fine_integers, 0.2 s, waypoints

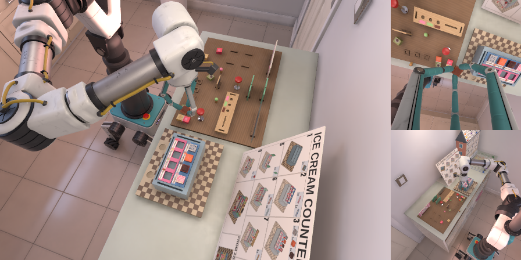R 482 -254 988, 1 -1 -100, -15 -99 1, 18, tips 0 -13 197, 16 6 199, -14 5 198. Base. Camera 695 -618 1615, -22 43 -88, 92 39 -4
48194,-25430,98807,31231,-2409,217,1785,0,-1331,19715,1634,624,19873,-1434,495,19833,0,0,0

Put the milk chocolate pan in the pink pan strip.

49380,-32672,99459,31251,-692,245,287,0,-1336,19761,930,534,19724,-725,413,19655,0,-15,1
